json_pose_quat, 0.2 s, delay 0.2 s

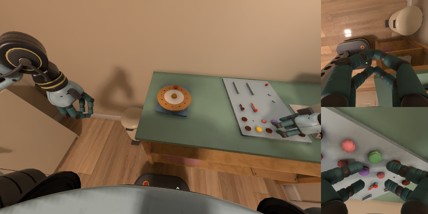R 399 -483 29, 34 19 -92, -48 88 0, 35, tips 19 -25 110, 19 26 110, -19 25 110, -19 -25 110. L 323 315 127, 0 -1 -100, 98 -17 1, 0, tips 18 5 130, 19 -8 130, -19 -8 130, -19 6 130. Base. Camera 125 7 459, 60 6 -80, 11 -99 0
{"right": {"position": [0.399, -0.483, 0.029], "rotation": [0.191, -0.243, 0.950, 0.050], "gripper": 0.035, "thumb": [0.019, -0.025, 0.110], "index": [0.019, 0.026, 0.110], "middle": [-0.019, 0.025, 0.110], "ring": [-0.019, -0.025, 0.110]}, "left": {"position": [0.323, 0.315, 0.127], "rotation": [0.005, 0.766, 0.643, -0.002], "gripper": 0.000, "thumb": [0.018, 0.005, 0.130], "index": [0.019, -0.008, 0.130], "middle": [-0.019, -0.008, 0.130], "ring": [-0.019, 0.006, 0.130]}, "base": [0.000, 0.000, 0.000]}

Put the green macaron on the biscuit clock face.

{"right": {"position": [0.399, -0.481, 0.014], "gripper": 0.031, "thumb": [0.019, -0.023, 0.109], "index": [0.019, 0.024, 0.109], "middle": [-0.019, 0.024, 0.108], "ring": [-0.019, -0.025, 0.109]}, "left": {"thumb": [0.018, 0.002, 0.129], "index": [0.019, -0.005, 0.129], "middle": [-0.019, -0.004, 0.129], "ring": [-0.019, 0.002, 0.129]}, "base": [0.000, 0.000, -0.001]}
